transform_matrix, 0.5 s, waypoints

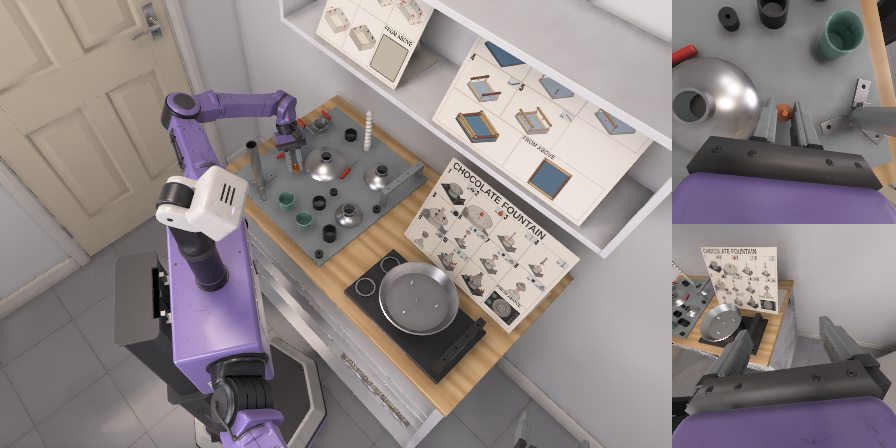R 608 -434 389, 55 65 -53, 77 -64 0, 94. L 297 540 48, 5 -50 -87, -100 -9 0, 23. Base. Camera 199 -490 1325, 12 52 -85, 98 -22 0
right matrix: 0.340 0.766 0.546 0.608 0.406 -0.643 0.649 -0.434 0.848 0.002 -0.529 0.389; gripper: 0.094
left matrix: 0.078 -0.996 0.045 0.297 -0.863 -0.090 -0.496 0.540 0.499 -0.001 -0.867 0.048; gripper: 0.023
base: 0.000 0.000 0.000

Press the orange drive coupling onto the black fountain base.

right matrix: 0.339 0.766 0.546 0.608 0.406 -0.643 0.649 -0.435 0.849 0.001 -0.529 0.389
left matrix: 0.075 -0.996 0.046 0.375 -0.865 -0.087 -0.495 0.355 0.497 -0.002 -0.868 0.101; gripper: 0.000
